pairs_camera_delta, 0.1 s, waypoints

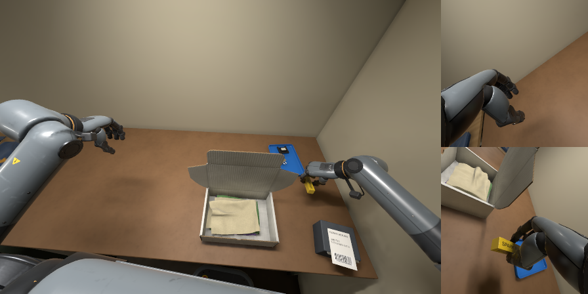R 377 147 683, 5 59 81, -84 -40 35, 8, tips 17 30 123, 25 63 125, 6 45 64, -13 42 57. L -346 -13 524, 0 60 80, -4 80 -60, 40, tips 17 -19 124, 26 -75 125, 6 -75 125, -15 -75 121. Base. Head 9 49. Camera 745, 0 -66 -75

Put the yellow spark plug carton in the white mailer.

R: position x=-9 y=+43 z=-34 rotation rx=+3.2 ry=-1.7 rz=-2.9 grip=-8 thumb thumb_x=+2 thumb_y=+9 thumb_z=-2 index index_x=-1 index_y=-9 index_z=-3 middle middle_x=+0 middle_y=-1 middle_z=+1 ring ring_x=+0 ring_y=+1 ring_z=-1 | L: position x=+0 y=+0 z=+1 rotation rx=+0.0 ry=+0.3 rz=+0.5 grip=-1 thumb thumb_x=+0 thumb_y=-1 thumb_z=+0 index index_x=+0 index_y=+1 index_z=+0 middle middle_x=+0 middle_y=+1 middle_z=+0 ring ring_x=+0 ring_y=+0 ring_z=+0 | base forward=+1 left=+0 turn_left=+0.0 | head pan=+0.5 tilt=-0.1
